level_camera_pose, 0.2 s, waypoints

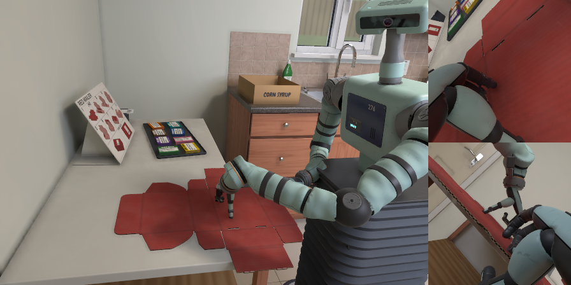R 254 566 918, -56 76 -32, -66 -65 -38, 28, tips 13 11 91, 13 68 91, 5 36 63. L 55 549 842, -1 100 0, 42 0 -91, 63, tips 13 12 103, 13 -90 104, 5 -36 62. Base. Camera 1359, 2 36 93, 100 -5 0
R563642479444576468434435462028t500500500i500500500m500500500 L514637460499600500542500409063t500500500i500500500m500500500 B500500500

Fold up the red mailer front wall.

R557641478443576468434435462028i500500501 L514640460500600500542500409048t500493502i502501501
